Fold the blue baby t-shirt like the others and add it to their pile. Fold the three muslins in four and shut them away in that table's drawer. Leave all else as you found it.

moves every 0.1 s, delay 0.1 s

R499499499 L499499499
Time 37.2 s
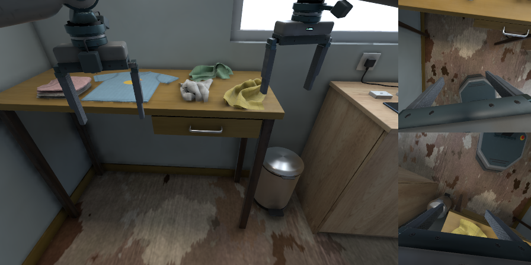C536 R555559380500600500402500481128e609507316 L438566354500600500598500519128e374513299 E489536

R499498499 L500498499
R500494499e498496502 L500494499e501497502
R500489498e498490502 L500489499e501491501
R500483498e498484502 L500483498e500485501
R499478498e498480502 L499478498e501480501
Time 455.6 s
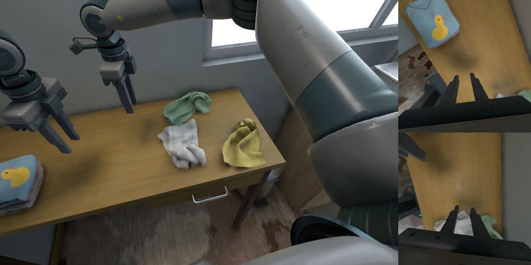C549 R436608370500600499500501600035e519526358 L402609331501600499509500600035e349527266 E476549

R477498491501496501500 L483498487500496500500 B498500484
R478499490501496501500 L484499486500496500500 B498500485
R479499492500496501500 L484499487500496500500 B498499485
R481500492500496500500 L485500488500496500500 B498499486
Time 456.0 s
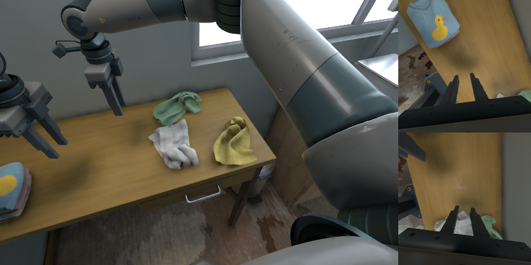C549 R427608367500600500495500600035e511527356 L396609327501600499503501600035e345527260 E476549

R483499493500497500500 L488499489500497500500 B498500487
R483499492500497500500 L489499489500497501500 B498500488
R484499492500497500500 L489499489500497500500 B499500489
R486499493500497501500 L490499490500497500500 B499500490
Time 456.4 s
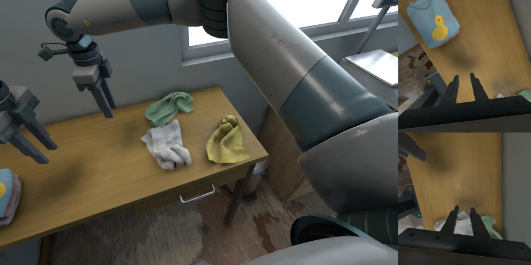C549 R420608364500600499491501600035e505528353 L391609323501600499499501600035e342528254 E476549

R488499494500497501500 L491499492 B499500490
R489499495 L492499492500498500500 B499499491
R490498495501498500500 L494498493500498501500 B499499492
R492499495501498500500 L495499493500498501500 B499500493
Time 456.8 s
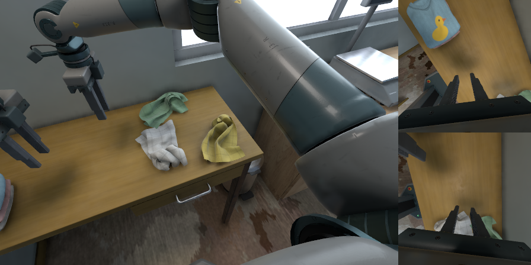C549 R416608362499600499487501599035e500529352 L387609320501600500496501600035e340528250 E476549

R493499495 L495499494 B499500494
R494499496500499500500 L495499495500498500500 B499500496
R496499497500499500500 L497499496 B499500497
R498499498 L499498497 B500500497
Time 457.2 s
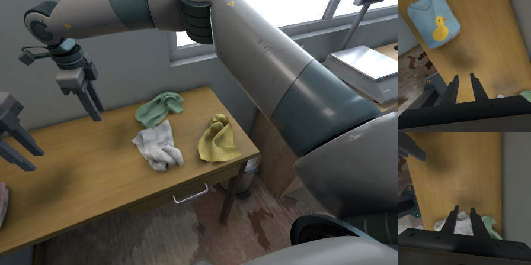C549 R412608361500600500485500599035e497530350 L385610318500600500494501600035e339529248 E476549

R499499498 L500498498
L500499499
L500499499
hold
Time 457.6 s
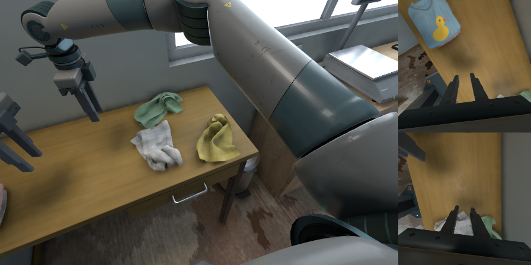C549 R411608361500600500485500599035e496530349 L384609317500600499493501600035e338529247 E476549

hold
R501499499
hold
hold
E507500
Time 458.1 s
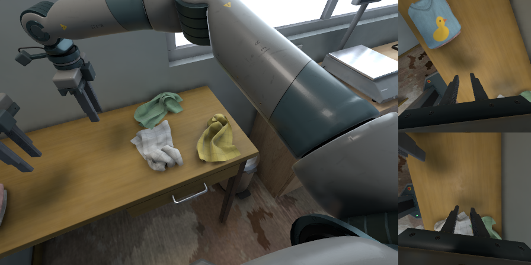C549 R411608360500600500485500599035e496530349 L384609317500600499493501600035e338529247 E476549

E528500
E554500
E571500
E568500
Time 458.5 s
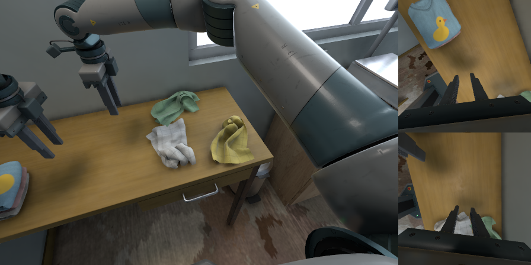C549 R430608370500600500499500600035e512530348 L397609331500600499507501600035e342529268 E484549

E545500
hold
hold
hold
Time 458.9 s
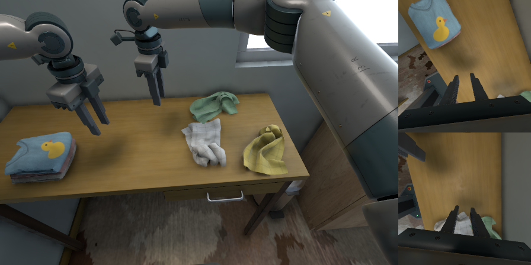C549 R459608380500600500518500598035e535530341 L419609348500600499527501596035e353529296 E495549

hold
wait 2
R511503499500498501500 L509501505500497498500
R522507499500496502500 L518503511500493496500
R534513499500494504500 L528506518500490494500
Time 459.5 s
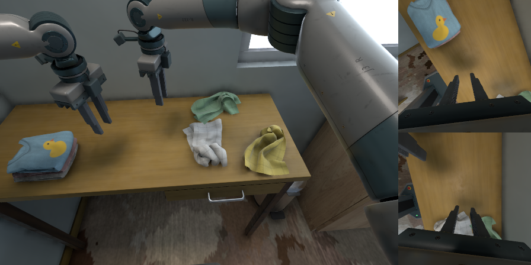C549 R461609380499600500517500598035e537530342 L421610349501600499525500597035e353529297 E495549

R540517500500493505500 L534509522500488493500
R543520499500492505500 L537511525500487492500
R542521498500491505500 L537513526500486491500
R542523498500490505500 L537515527500486490500e519515521
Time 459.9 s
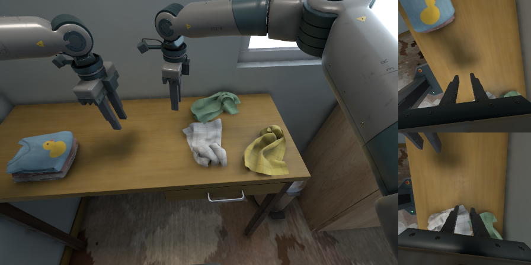C549 R474615380494600500509501600035e551533343 L431613357510600499511500599035e358532303 E495549

R540524498500489506500 L535516526499487490500e519516520
R536523498500489506500 L533516524499489490500e518515518
R530520498500491505500 L528514519499491492500e515516515
R519513498500494503500 L518509512500494495500
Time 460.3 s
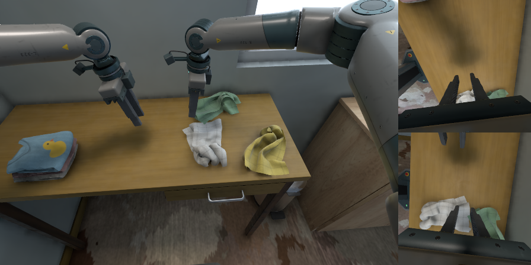C549 R486623379487599499496501600035e568539342 L443619366521598500496501600035e365537310 E495549

L509504505
R503501498
R501499498
hold
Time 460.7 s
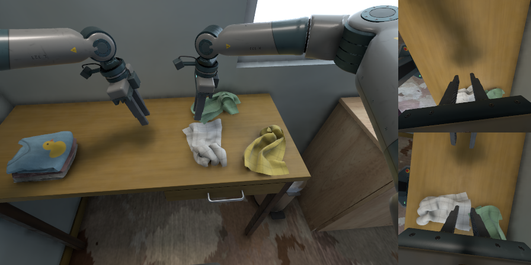C549 R490626379485599499492500600035e574541342 L446621368524597501493501600035e367539312 E495549

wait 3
R501499499 L502499499
R502499499
hold
hold
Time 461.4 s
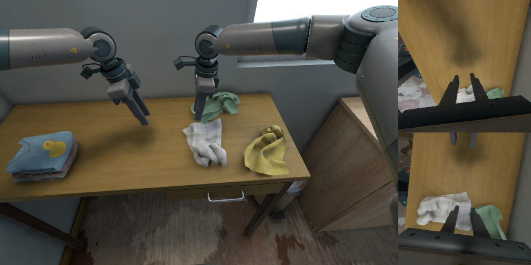C549 R490626379486599498492500600035e574541342 L446621368524597501493501600035e367539312 E495549

hold
hold
R500500499501497500500 L501499499500499500500
R500500499501494499500 L501499500
R499501499501490499500 L501500500500498500500
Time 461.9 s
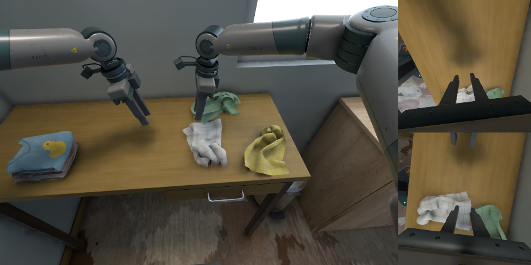C549 R490626379486599499492500600035e574541342 L446621368524597501492501600035e367539313 E495549

R499501500502487499503 L501500501500497499500
R499502500502483499500 L501500501499496499500
R499502500502480498500 L501500501499495499500
R499502500502479498500 L502500501499495500500
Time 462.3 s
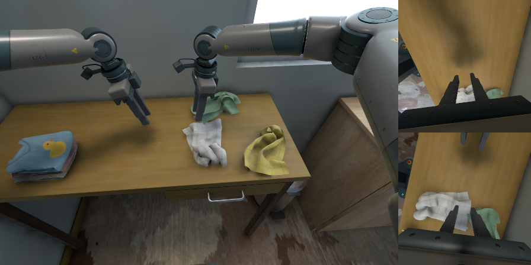C549 R490627379487599498477499597038e573542342 L447621369525597501489502599035e367540313 E495549

R499503500503478498503 L502501500499495500497
R499504500503477498500 L502500501499495500500
R499504500503477498500e490503502 L502500501499495499500
R499504501503477498500e490503502 L502500501499495499500
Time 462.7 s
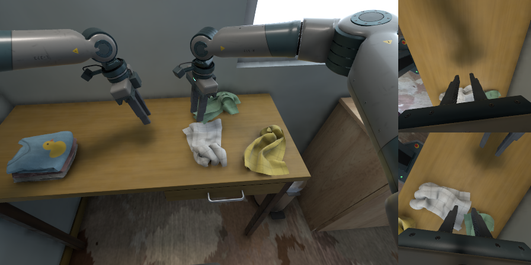C549 R489628380490599498453497588041e571544343 L447621370525597501483503599032e367540313 E495549

R500504501503478498504e491504502 L502501501499495499500
R500504500502477498500e491506502 L502500501499495500500
R500504500502477498500e491506502 L502500501498495500500
R499505500502477498500e492504501 L502500501498495500500
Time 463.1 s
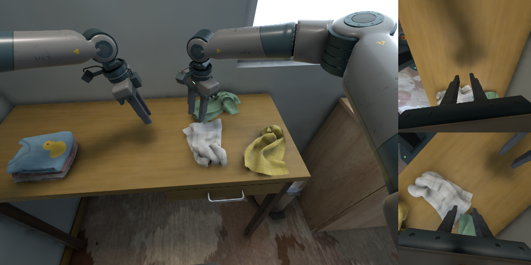C549 R489630380493600499431496572045e568544343 L447622370526597501477505597032e368540313 E495549

R499505500502477499503 L501500501499495499500
R500505500502477499500 L501501500499495499500
R500505500501477499500 L501500500499495499500
R500505500501477498500 L502500500499495500500
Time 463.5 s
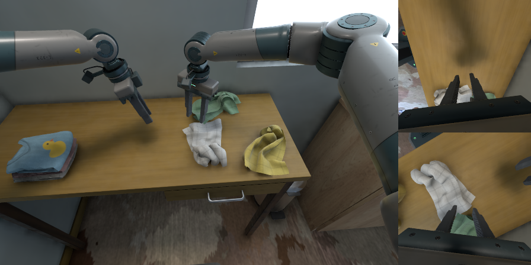C549 R489632381495600499414496550048e566545343 L448622371526596501472507596032e368540313 E495549

R499506500501477498503 L502500501499495500500
R499506500501478499500 L502500501499494500500
R500506500501478499500 L502500501499495499500
R500507500501478499500 L502500500499495499500
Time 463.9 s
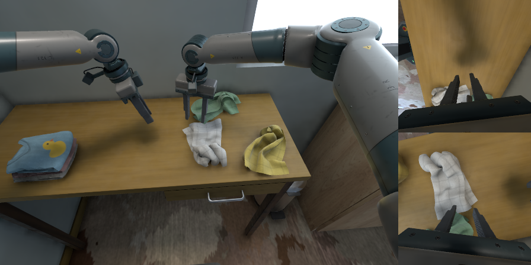C549 R488634381497600499403497525051e564547344 L448623371527596501466508594032e368540314 E495549

R500507499501478499500 L502500500499495499500
R500506499501480499500 L501499500499495500500
R501505500501483499503 L501500500499496500500
R501504500501486499500 L501499500499497500500
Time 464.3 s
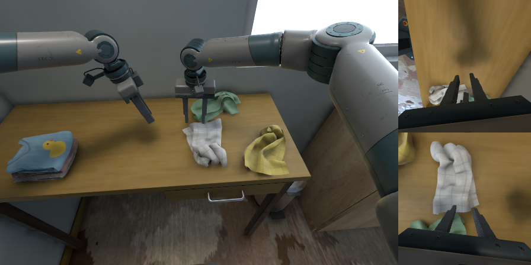C549 R488637381498600499400498499051e563549344 L448623372528596502460510591032e368541314 E495549

R501503499501489499500 L501499500499498500500
hold
R500500499500497500500 L501499499
R500500499500499500500
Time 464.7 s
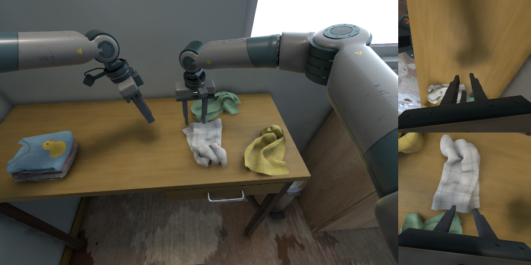C549 R488638381499600500401499485054e563550344 L449623372528596501457511590032e369541314 E495549

hold
R501499499
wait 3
R501501499
R501504499
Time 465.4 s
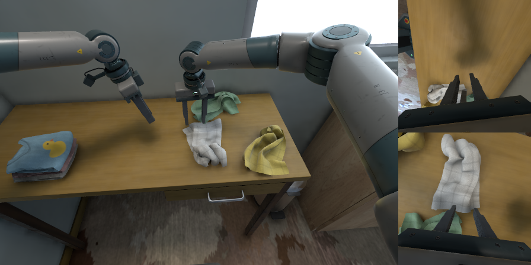C549 R488638381500600500401500484054e562550344 L449623372528596501457511590032e369541314 E495549

R501507499
R500509499
R500509499
R500509499
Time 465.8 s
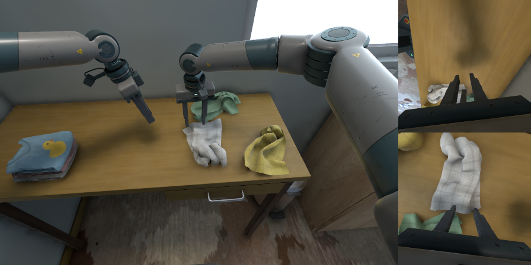C549 R488640382500600500401500484054e562551344 L449623372528596501457511590032e369541314 E495549

R500508499
R501507499
hold
hold
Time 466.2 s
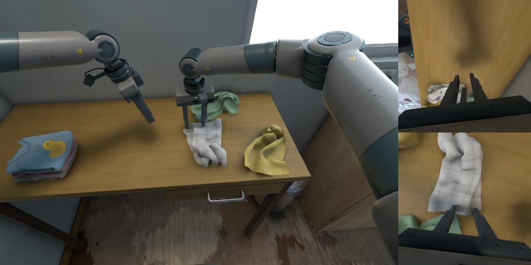C549 R488644382500600500401500484054e562553344 L449623372528596501457511590032e369541314 E495549

hold
R500499499500500500494
hold
hold
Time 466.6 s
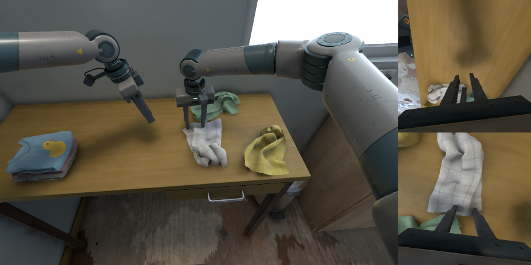C549 R488644382500600500401500484048e562554344 L449623372528596501457511590032e369541314 E495549

hold
R501499498500500500494
hold
hold
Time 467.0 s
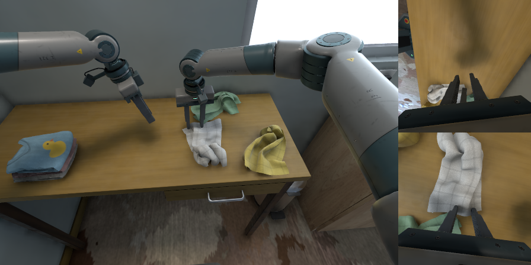C549 R488644382500600500401500484042e561554344 L449623372528596501457511590032e369541314 E495549

hold
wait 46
R501499499500500500490
R501499499500500500490
R500499499500500500504
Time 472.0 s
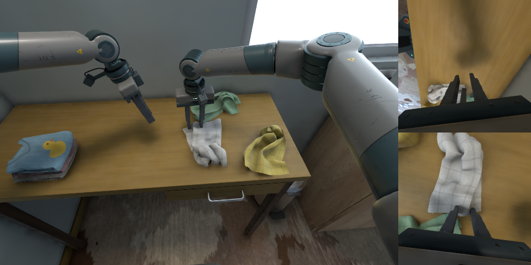C549 R488644381500600500401500484032e562554344 L449623372528596501457511590032e369541314 E495549

R500499499
R500499499500500500490
R501499499500500500490
hold
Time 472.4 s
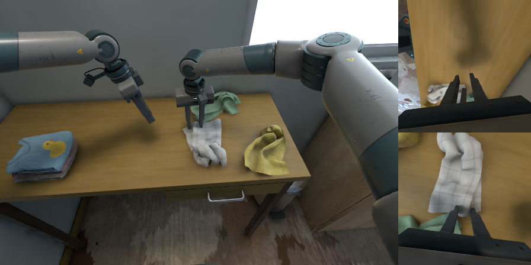C549 R488644381500600500401500484028e561554344 L449623372528596501457511590032e369541314 E495549

R501499499500500500504
R501499499501500500497
hold
hold
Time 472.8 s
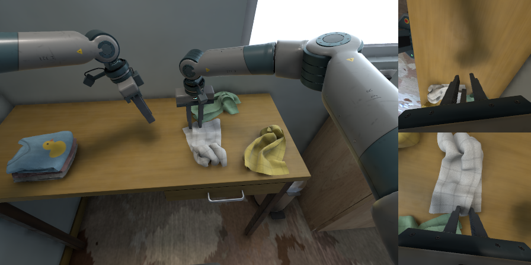C549 R488644382500600500401500484023e561554344 L449623372528596501457511590032e369541314 E495549

hold
hold
R501499499500500500492
hold
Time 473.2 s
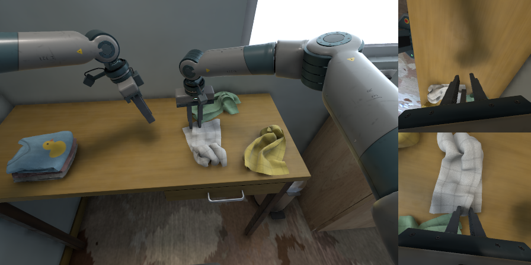C549 R488644381500600500401500484016e561554344 L449623372528596501457511590032e369541314 E495549

hold
hold
R500499499500500501495
hold
hold
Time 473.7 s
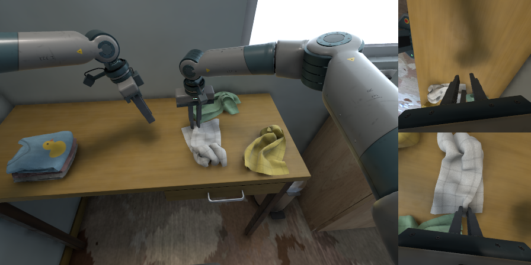C549 R488644382500600500401500484014e562554344 L449623372528596501457511590032e369541314 E495549

hold
R501499499500500500493
R501499499500500500493
R501499499500500500494
